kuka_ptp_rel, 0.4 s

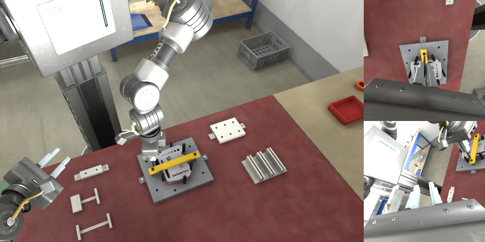R joints 109 45 -134 88 -33 83 -110, 454 -259 307, -57 74 -36, 74 27 -61, 24. L joints 102 -9 -121 82 -59 15 -124, 514 -23 144, 1 0 -100, -81 58 0, 5. Torso joints 851. Camera 914 -244 911, -47 40 -79, 63 78 2

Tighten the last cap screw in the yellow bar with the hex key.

R: PTP_REL {A1 0.01, A2 0.00, A3 -0.05, A4 -0.02, A5 0.01, A6 0.04, A7 -0.04}
L: PTP_REL {A1 -2.78, A2 4.07, A3 6.14, A4 -0.40, A5 -7.19, A6 -2.97, A7 32.10}
L: GRIP(0.0)
